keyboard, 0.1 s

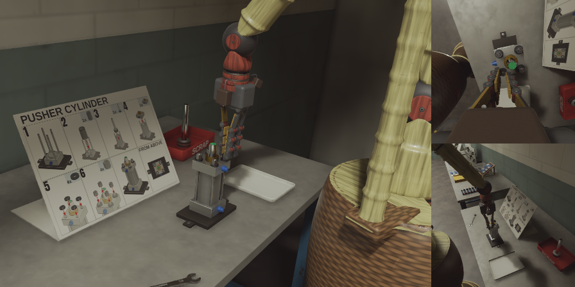R 71 460 1119, -1 100 0, -74 -1 67, 13. Base. Camera 641, 3 37 93, 100 -9 0

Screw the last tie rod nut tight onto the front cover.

> z15
